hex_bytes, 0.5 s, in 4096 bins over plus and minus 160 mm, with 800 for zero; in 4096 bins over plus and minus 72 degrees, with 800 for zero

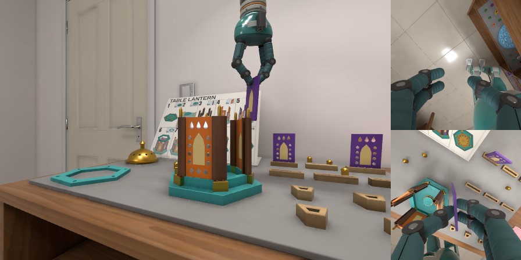R 140 -122 416, 2 100 5, 99 -2 12, 0, tips 0 -8 144, 12 6 146, -12 6 146. L -389 -113 -17, 0 100 0, 91 0 42, 35, tips 0 27 145, 12 -25 146, -12 -25 146. Base. Head -25 0. Camera 122, 0 0 100, 100 0 0

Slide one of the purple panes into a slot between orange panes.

83E58768C8027FC407FFF800800800800800800800800800800800800800800800B76800800800800800800800800800800800800800800
